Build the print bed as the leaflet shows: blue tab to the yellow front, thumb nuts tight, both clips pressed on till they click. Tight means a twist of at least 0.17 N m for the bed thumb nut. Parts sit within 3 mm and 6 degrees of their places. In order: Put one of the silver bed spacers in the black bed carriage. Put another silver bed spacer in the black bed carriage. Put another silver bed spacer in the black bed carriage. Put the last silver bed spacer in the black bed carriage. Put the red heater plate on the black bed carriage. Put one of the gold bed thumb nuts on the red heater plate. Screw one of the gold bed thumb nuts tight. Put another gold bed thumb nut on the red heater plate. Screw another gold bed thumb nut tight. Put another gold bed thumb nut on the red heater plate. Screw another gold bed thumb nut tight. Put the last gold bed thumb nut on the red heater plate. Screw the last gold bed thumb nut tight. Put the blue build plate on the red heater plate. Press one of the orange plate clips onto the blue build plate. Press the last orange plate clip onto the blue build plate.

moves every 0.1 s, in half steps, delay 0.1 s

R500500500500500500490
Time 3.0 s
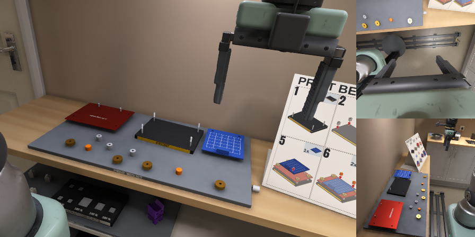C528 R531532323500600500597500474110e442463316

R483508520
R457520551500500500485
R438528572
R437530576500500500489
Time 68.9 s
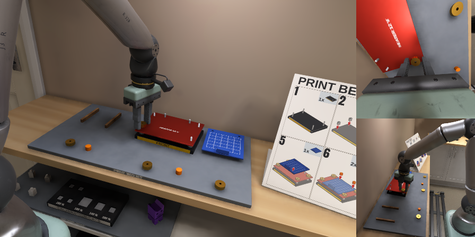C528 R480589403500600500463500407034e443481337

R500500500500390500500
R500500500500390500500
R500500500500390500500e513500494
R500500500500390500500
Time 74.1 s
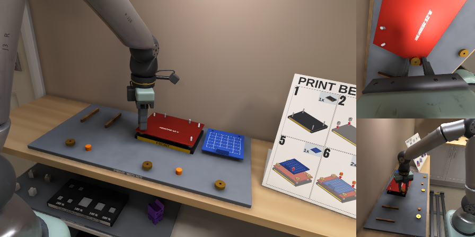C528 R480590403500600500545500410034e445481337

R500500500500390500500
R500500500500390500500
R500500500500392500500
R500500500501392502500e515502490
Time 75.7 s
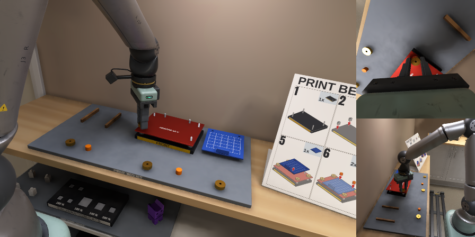C528 R480590403500600500464500593023e456482331

R499500498500604500500
R499500498500610500500
R500500500500610500500
R500500500498612501500
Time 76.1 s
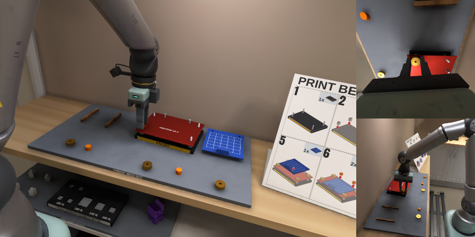C528 R480590403500600500542500591023e451481333

R500500500498612501500
R500500500500610500500e493500504
R500500500499610498500
R500500500500610500500
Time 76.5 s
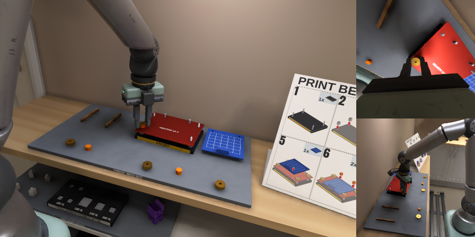C528 R480590403500600500596500529022e449481334

R500500500500608500500
R500500500498608501500
R500500500498610501500
R500500500500610500500
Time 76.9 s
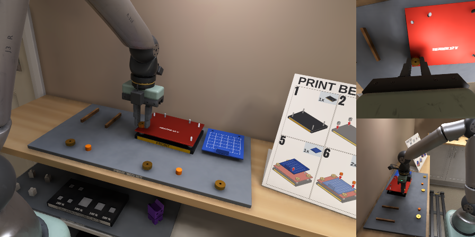C528 R480590403500600500586500448022e446481336

R500500500500610500500
R500500500500610500500
R500500500500610500500
R500500500500610500500
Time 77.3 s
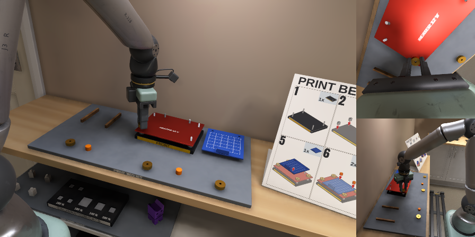C528 R480590403500600500519500402022e444481337

R500500500498610501500
R500500500498610501500
R500500500500610500500e498500501
R500500500499602498500
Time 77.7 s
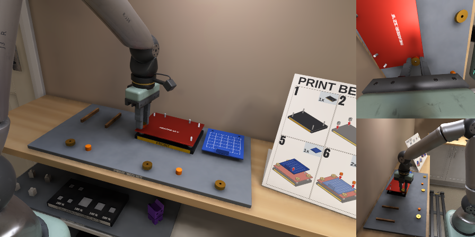C528 R480590403500600500439500421022e443480338

R500500500500562500500
R500500500500522500500
hold
hold
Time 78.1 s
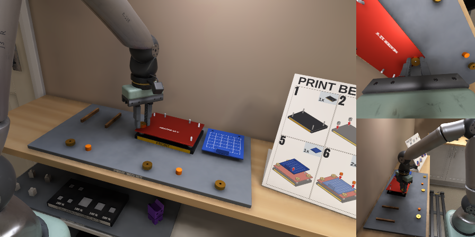C528 R480590403500600500419500441022e443480338

R500500500500452500512
R500500500500406500500
R500500500500392500500
R500500500500390500500
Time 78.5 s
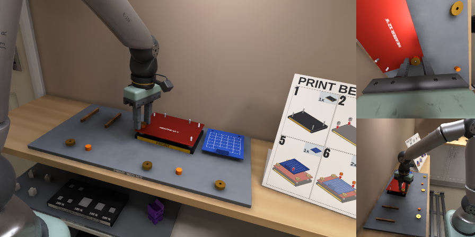C528 R480590403500600500463500407034e443480338

R500500500500390500500
R500500500500390500500
R500500500500390500500
R500500500500390500500
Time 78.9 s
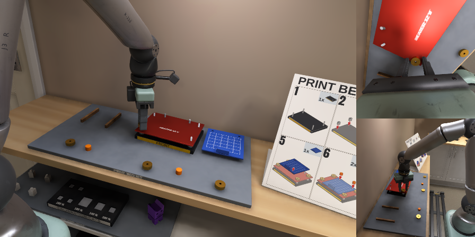C528 R480590403500600500545500410034e445481337

R500500500500390500500e515502492
R500500500500390500500
R502500499500390500500
R498500501500392500500
